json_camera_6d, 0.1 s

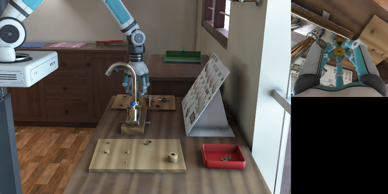R -41 -16 1529, 0 95 30, 54 -25 80, 26, tips 0 -22 146, 21 -7 146, 12 16 146, -13 17 146, -20 -7 146. Base. Camera 1352, 0 -95 -30
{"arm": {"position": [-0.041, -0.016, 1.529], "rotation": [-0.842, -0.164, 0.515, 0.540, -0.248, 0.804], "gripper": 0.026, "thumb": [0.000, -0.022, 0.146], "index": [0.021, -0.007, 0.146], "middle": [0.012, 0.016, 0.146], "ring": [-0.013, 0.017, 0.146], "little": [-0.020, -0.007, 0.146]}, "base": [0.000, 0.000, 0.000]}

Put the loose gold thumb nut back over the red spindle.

{"arm": {"position": [-0.041, -0.004, 1.532], "rotation": [-0.842, -0.163, 0.515, 0.540, -0.250, 0.804], "gripper": 0.012, "thumb": [0.000, -0.010, 0.140], "index": [0.004, 0.000, 0.137], "middle": [0.002, 0.002, 0.136], "ring": [-0.001, 0.003, 0.137], "little": [-0.003, -0.003, 0.137]}, "base": [0.000, 0.000, 0.000]}
